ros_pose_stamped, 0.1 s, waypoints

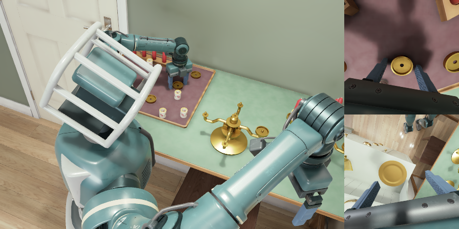R 372 -305 473, 0 0 -100, 0 100 0, 110. L 372 562 19, 0 0 -100, 97 25 0, 66. Base. Camera 58 -603 1040, 17 68 -71, 98 -20 4
right_pose: {position: {x: 0.3717, y: -0.3046, z: 0.4727}, orientation: {x: 0.000, y: -1.000, z: 0.000, w: 0.000}}
right_gripper: {position: 0.1100}
left_pose: {position: {x: 0.3723, y: 0.5616, z: 0.0190}, orientation: {x: 0.613, y: 0.790, z: -0.001, w: 0.000}}
left_gripper: {position: 0.0662}
base: {forward: 0.0000, left: 0.0000, turn_left: 0.000}

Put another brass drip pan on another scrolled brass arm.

right_pose: {position: {x: 0.3716, y: -0.3047, z: 0.4727}, orientation: {x: 0.000, y: -1.000, z: 0.000, w: 0.000}}
left_pose: {position: {x: 0.3723, y: 0.5614, z: 0.0203}, orientation: {x: 0.613, y: 0.790, z: -0.001, w: 0.001}}
left_gripper: {position: 0.0443}
base: {forward: 0.0000, left: -0.0004, turn_left: 0.000}
